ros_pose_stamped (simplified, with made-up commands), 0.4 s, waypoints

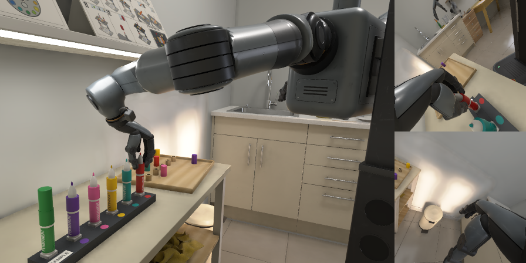R 380 -423 282, 0 -1 -100, 100 -1 0, 96, tips 17 -13 122, 29 106 123, 6 107 125, -18 107 121. L 419 383 117, 1 1 -100, -17 99 1, 16, tips 17 -31 123, 25 -64 124, 6 -63 124, -13 -42 57. Base. Camera -230 814 358, 69 -70 -18, -71 -71 4
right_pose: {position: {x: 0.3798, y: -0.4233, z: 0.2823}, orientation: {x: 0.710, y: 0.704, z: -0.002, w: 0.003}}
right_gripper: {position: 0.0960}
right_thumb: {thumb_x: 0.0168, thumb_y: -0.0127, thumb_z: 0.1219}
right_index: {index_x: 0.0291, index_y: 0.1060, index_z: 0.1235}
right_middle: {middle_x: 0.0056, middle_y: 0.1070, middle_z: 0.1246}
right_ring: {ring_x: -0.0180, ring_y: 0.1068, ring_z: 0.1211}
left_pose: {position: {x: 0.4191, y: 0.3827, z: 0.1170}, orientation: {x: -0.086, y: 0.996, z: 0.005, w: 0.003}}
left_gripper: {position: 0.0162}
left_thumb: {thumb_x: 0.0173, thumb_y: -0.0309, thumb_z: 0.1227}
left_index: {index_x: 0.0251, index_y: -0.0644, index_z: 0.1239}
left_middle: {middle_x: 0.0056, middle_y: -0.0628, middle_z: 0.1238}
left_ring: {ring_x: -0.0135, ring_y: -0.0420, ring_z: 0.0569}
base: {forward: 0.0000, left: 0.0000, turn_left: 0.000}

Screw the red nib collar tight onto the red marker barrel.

right_pose: {position: {x: 0.3799, y: -0.4237, z: 0.2820}, orientation: {x: 0.710, y: 0.704, z: -0.002, w: 0.002}}
left_pose: {position: {x: 0.4189, y: 0.3819, z: 0.1170}, orientation: {x: 0.184, y: 0.983, z: 0.000, w: -0.002}}
left_gripper: {position: 0.0012}
left_thumb: {thumb_x: 0.0180, thumb_y: -0.0454, thumb_z: 0.1184}
left_index: {index_x: 0.0242, index_y: -0.0576, index_z: 0.1221}
left_middle: {middle_x: 0.0056, middle_y: -0.0557, middle_z: 0.1213}
left_ring: {ring_x: -0.0132, ring_y: -0.0412, ring_z: 0.0573}
base: {forward: -0.0001, left: 0.0002, turn_left: 0.000}
